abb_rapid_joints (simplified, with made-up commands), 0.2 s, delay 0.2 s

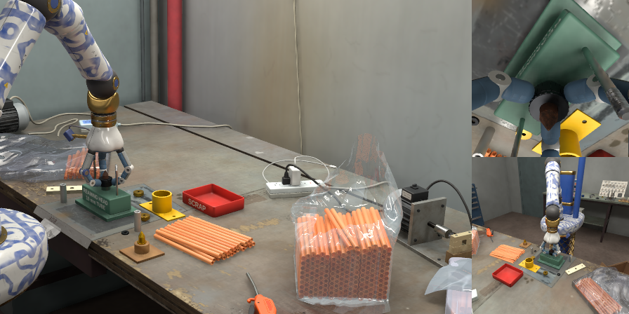R joints -20 36 7 102 -7 43 24, 483 203 66, 0 0 -100, 99 13 0, 29, tips 0 -24 132, 19 11 133, -19 11 133. Torso joints 480. Base. Camera -387 -1312 718, 61 72 -32, 77 -64 2
MoveAbsJ [-20.0,36.0,7.5,102.1,-6.6,42.7,23.6], v10, fine, tool0;
g_MoveTo 29.2;
Set_thumb [0.0,-23.7,132.0];
Set_index [18.7,10.8,132.8];
Set_middle [-19.4,11.4,132.9];
Set_torso [480.3];
Set_base [0.0,0.0,0.0];

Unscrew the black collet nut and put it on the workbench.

MoveAbsJ [-21.0,35.7,5.9,102.1,-5.2,42.8,28.8], v40, fine, tool0;
g_MoveTo 46.6;
Set_thumb [0.0,-31.9,132.8];
Set_index [28.2,16.4,132.6];
Set_middle [-29.1,16.9,131.9];
